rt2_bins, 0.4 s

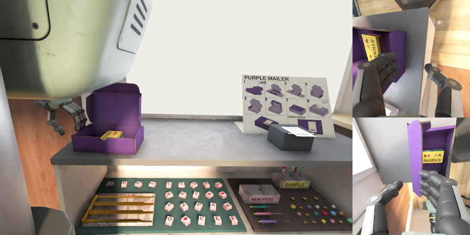R 587 63 973, 13 -2 -99, -99 7 -13, 35, tips 0 -28 145, 23 25 147, 0 25 146, -23 25 147. L 514 196 781, -2 -37 -93, 7 93 -37, 60, tips 0 39 145, 23 -39 146, 0 -38 146, -23 -38 146. Base. Camera -163 -166 1029, 96 -4 -28, -4 -100 4

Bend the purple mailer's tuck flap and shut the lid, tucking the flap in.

0 113 129 113 131 149 128 183 128 128 128 128 128 128 128 128 128 128 128 128 128 128 128 128 128 128 141 128 128 128 128 129 129 128 128 128 128 128 128 128 128 128
